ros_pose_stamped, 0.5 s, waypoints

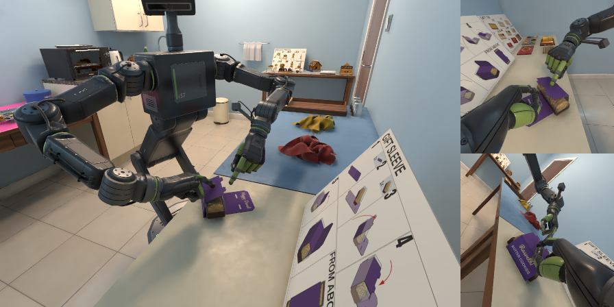R 468 -272 825, 24 42 -88, 4 90 44, 0, tips 33 78 94, 28 110 121, 5 40 64, -10 37 59, -22 37 55. L 452 -113 848, -35 -35 -87, -72 70 1, 0, tips 33 -78 95, 29 -109 122, 6 -40 64, -10 -38 59, -22 -38 55. Base. Camera 893 -571 1232, -63 63 -45, 71 70 -2
right_pose: {position: {x: 0.4682, y: -0.2719, z: 0.8251}, orientation: {x: 0.048, y: 0.967, z: 0.222, w: 0.114}}
right_gripper: {position: 0.0000}
right_thumb: {thumb_x: 0.0332, thumb_y: 0.0777, thumb_z: 0.0944}
right_index: {index_x: 0.0278, index_y: 0.1103, index_z: 0.1206}
right_middle: {middle_x: 0.0053, middle_y: 0.0402, middle_z: 0.0637}
right_ring: {ring_x: -0.0099, ring_y: 0.0372, ring_z: 0.0588}
right_little: {little_x: -0.0216, little_y: 0.0374, little_z: 0.0546}
left_pose: {position: {x: 0.4521, y: -0.1132, z: 0.8476}, orientation: {x: 0.378, y: -0.890, z: 0.095, w: 0.237}}
left_gripper: {position: 0.0000}
left_thumb: {thumb_x: 0.0330, thumb_y: -0.0780, thumb_z: 0.0945}
left_index: {index_x: 0.0287, index_y: -0.1091, index_z: 0.1218}
left_middle: {middle_x: 0.0058, middle_y: -0.0399, middle_z: 0.0636}
left_ring: {ring_x: -0.0099, ring_y: -0.0380, ring_z: 0.0590}
left_little: {little_x: -0.0219, little_y: -0.0378, little_z: 0.0547}
base: {forward: 0.0000, left: 0.0000, turn_left: 0.000}

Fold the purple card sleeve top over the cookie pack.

right_pose: {position: {x: 0.4667, y: -0.2733, z: 0.8091}, orientation: {x: 0.049, y: 0.968, z: 0.220, w: 0.114}}
right_thumb: {thumb_x: 0.0337, thumb_y: 0.0779, thumb_z: 0.0953}
right_index: {index_x: 0.0282, index_y: 0.1070, index_z: 0.1219}
right_middle: {middle_x: 0.0053, middle_y: 0.0407, middle_z: 0.0636}
right_ring: {ring_x: -0.0100, ring_y: 0.0374, ring_z: 0.0586}
right_little: {little_x: -0.0214, little_y: 0.0374, little_z: 0.0547}
left_pose: {position: {x: 0.4806, y: -0.0709, z: 0.8326}, orientation: {x: 0.398, y: -0.913, z: -0.001, w: 0.086}}
left_thumb: {thumb_x: 0.0332, thumb_y: -0.0781, thumb_z: 0.0944}
left_index: {index_x: 0.0287, index_y: -0.1095, index_z: 0.1215}
left_middle: {middle_x: 0.0057, middle_y: -0.0399, middle_z: 0.0635}
left_ring: {ring_x: -0.0100, ring_y: -0.0381, ring_z: 0.0591}
left_little: {little_x: -0.0217, little_y: -0.0379, little_z: 0.0545}
base: {forward: -0.0002, left: -0.0002, turn_left: 0.000}
